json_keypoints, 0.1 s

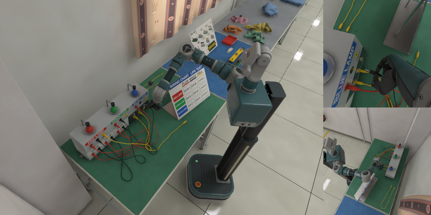R 583 -147 127, 61 14 -78, -58 -60 -56, 1, tips 19 33 107, 20 54 109, 7 45 63, -10 43 56, -22 42 51. Base. Camera 498 803 1249, 0 -65 -76, -100 -5 5
{"arm": {"points": [510.3, -164.2, 221.5, 589.0, -140.8, 133.3, 576.9, -153.4, 121.7], "thumb": [19.3, 33.5, 106.9], "index": [19.5, 54.4, 109.0], "middle": [6.8, 44.6, 62.9], "ring": [-10.3, 43.0, 56.1], "little": [-21.9, 41.9, 51.1]}, "base": [0.0, 0.0, 0.000]}

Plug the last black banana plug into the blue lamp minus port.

{"arm": {"points": [522.9, -177.4, 215.7, 601.3, -149.4, 128.6, 590.6, -161.9, 117.3], "thumb": [19.3, 38.5, 103.9], "index": [19.5, 47.4, 105.0], "middle": [6.8, 44.3, 63.3], "ring": [-10.5, 43.3, 55.9], "little": [-21.2, 41.0, 51.4]}, "base": [0.1, 0.2, 0.000]}
